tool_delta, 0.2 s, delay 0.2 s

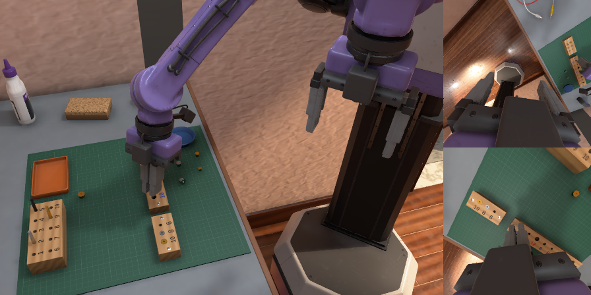R -130 610 564, -11 98 -19, -88 0 48, 7. L 179 357 433, 0 100 0, -88 0 48, 94. Camera 675, 1 67 75, 100 -1 0

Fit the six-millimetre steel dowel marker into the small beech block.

R547455519503499490499 L501500500
